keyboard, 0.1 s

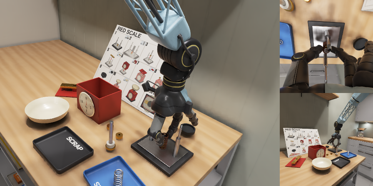R 120 445 541, 3 100 3, 70 -4 72, 19, tips 0 -23 175, 30 119 161, 0 20 177, -30 120 161. Camera 514, 5 49 87, 100 -9 0

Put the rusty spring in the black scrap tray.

> r1 x15 thumb 0 1 0 index 0 -3 2 ring 0 -3 2
